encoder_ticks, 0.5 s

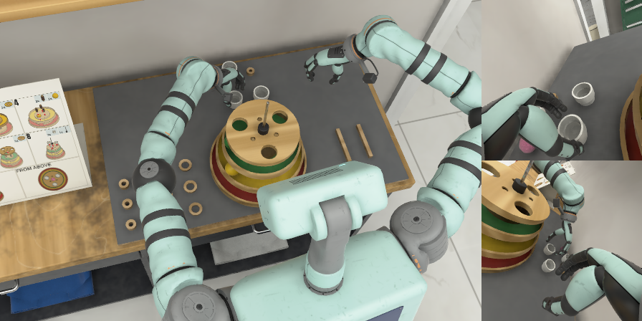R joints 86 84 -54 100 130 -75 5, 567 -253 183, 0 0 -100, 60 80 0, 37, tips 13 14 105, 20 64 105, 5 64 105. L joints 98 22 -67 45 118 -63 8, 671 -67 56, -20 -17 -97, -66 75 0, 49, tips 13 -8 105, 20 -70 106, 5 -68 105. Torso joints 136. Base. Camera -42 256 1226, 40 -20 -89, -36 -93 5
3031,3003,1429,3185,3527,1198,2102,37,13,14,105,20,64,105,5,64,105,3161,2296,1281,2555,3394,1334,2143,49,13,-8,105,20,-70,106,5,-68,105,136,0,0,2048

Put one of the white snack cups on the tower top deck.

3032,3003,1429,3185,3527,1198,2102,37,13,14,105,20,64,105,5,65,105,3146,2287,1282,2546,3384,1347,2129,36,13,-12,105,20,-61,106,5,-61,105,136,0,0,2048
